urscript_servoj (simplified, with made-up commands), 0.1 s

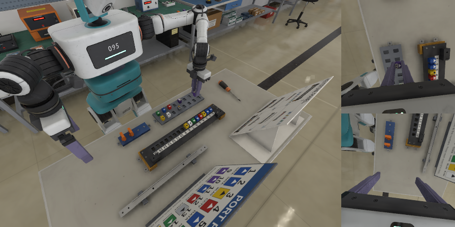R joints 121 67 -98 118 -70 102 -31, 365 -298 248, 0 0 -100, 99 -12 0, 128. L joints 102 71 -109 123 -92 81 -45, 370 307 79, 0 0 -100, 99 -12 0, 21. Torso joints 344. Base. Camera 750 -260 679, -47 45 -76, 70 71 -1
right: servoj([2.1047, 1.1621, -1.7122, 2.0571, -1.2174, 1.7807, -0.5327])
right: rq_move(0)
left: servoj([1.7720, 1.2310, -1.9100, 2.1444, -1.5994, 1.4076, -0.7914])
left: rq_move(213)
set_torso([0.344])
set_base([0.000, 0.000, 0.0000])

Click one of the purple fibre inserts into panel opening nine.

right: servoj([2.1019, 1.1631, -1.7141, 2.0574, -1.2209, 1.7781, -0.5344])
left: servoj([1.8053, 1.1365, -1.8989, 2.1150, -1.5450, 1.4264, -0.7353])
left: rq_move(255)
set_base([0.000, 0.000, -0.0003])
